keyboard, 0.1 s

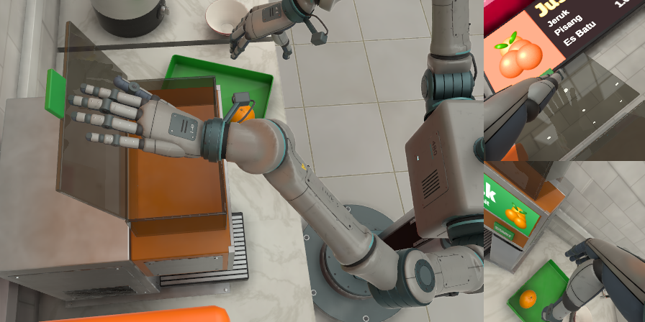R 73 837 605, 0 100 0, -100 0 0, 93, tips 15 -10 122, 21 103 119, 4 105 123, -13 105 119, -28 101 98. L -157 647 322, -79 61 8, 60 79 -8, 26, tips 56 -103 74, 27 -140 92, 5 -149 97, -17 -141 92, -40 -120 81. Camera 1252, 4 92 39, 100 -4 0

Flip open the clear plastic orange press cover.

L> x1
